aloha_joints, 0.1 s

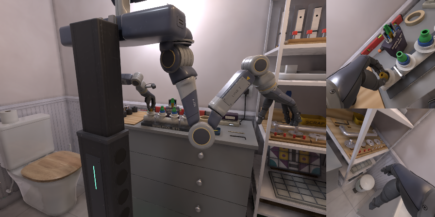R joints 103 29 -30 118 22 -105 1, 209 -565 188, 0 1 -100, 50 -87 -1, 96, tips 15 -12 123, 21 106 124, 4 106 125, -13 107 122, -28 104 102. L joints 53 68 -106 124 27 -79 76, 415 135 116, 0 0 -100, -100 3 0, 13, tips 15 -32 124, 23 -62 125, 6 -59 125, -10 -42 56, -22 -42 51. Torso joints 682. Base. Camera -524 -485 388, 85 47 -24, 48 -88 -1
[0.926, 1.189, -1.849, 2.159, 0.473, -1.383, 1.320, 0.14, 0.015, -0.032, 0.124, 0.023, -0.062, 0.125, 0.006, -0.059, 0.125, -0.010, -0.042, 0.056, -0.022, -0.042, 0.051, 1.803, 0.500, -0.524, 2.066, 0.381, -1.830, 0.021, 1.00, 0.015, -0.012, 0.123, 0.021, 0.106, 0.124, 0.004, 0.106, 0.125, -0.013, 0.107, 0.122, -0.028, 0.104, 0.102, 0.682, 0.000, 0.000, 0.000]

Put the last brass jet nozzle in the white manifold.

[0.973, 1.217, -1.871, 2.156, 0.506, -1.268, 1.230, 0.00, 0.016, -0.043, 0.122, 0.023, -0.058, 0.124, 0.006, -0.054, 0.123, -0.010, -0.042, 0.056, -0.021, -0.041, 0.051, 1.803, 0.501, -0.524, 2.066, 0.381, -1.830, 0.022, 1.00, 0.015, -0.012, 0.123, 0.021, 0.106, 0.124, 0.004, 0.106, 0.125, -0.013, 0.107, 0.122, -0.028, 0.104, 0.102, 0.681, 0.000, 0.000, 0.000]
